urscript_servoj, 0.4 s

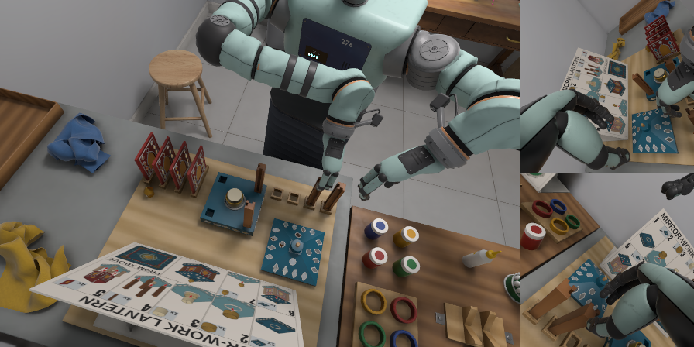R joints 110 18 -76 100 94 -104 125, 430 146 973, -1 -1 -100, 97 26 -1, 30, tips 13 18 105, 18 61 105, 3 61 105. L joints 77 84 -33 113 127 -92 40, 484 234 1104, 0 0 -100, -77 64 0, 39, tips 12 -14 105, 18 -65 106, 3 -65 106. Torso joints 196. Base. Camera 807 140 1543, -46 -20 -87, -50 86 7
servoj([1.9231, 0.3087, -1.3339, 1.7422, 1.6398, -1.8154, 2.1849]) # right
rq_move(161) # right
set_thumb([0.013, 0.018, 0.105]) # right
set_index([0.018, 0.061, 0.105]) # right
set_middle([0.003, 0.061, 0.105]) # right
servoj([1.3433, 1.4576, -0.5799, 1.9744, 2.2104, -1.5978, 0.6947]) # left
rq_move(132) # left
set_thumb([0.012, -0.014, 0.105]) # left
set_index([0.018, -0.065, 0.106]) # left
set_middle([0.003, -0.065, 0.106]) # left
set_torso([0.196])
set_base([0.000, 0.000, 0.0000])

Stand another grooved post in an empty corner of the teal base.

servoj([1.9008, 0.2981, -1.3514, 1.7423, 1.6071, -1.8036, 2.1909]) # right
rq_move(184) # right
set_thumb([0.013, 0.023, 0.105]) # right
set_index([0.018, 0.056, 0.105]) # right
set_middle([0.003, 0.057, 0.105]) # right
set_thumb([0.012, -0.013, 0.105]) # left
set_base([0.000, 0.000, -0.0001])
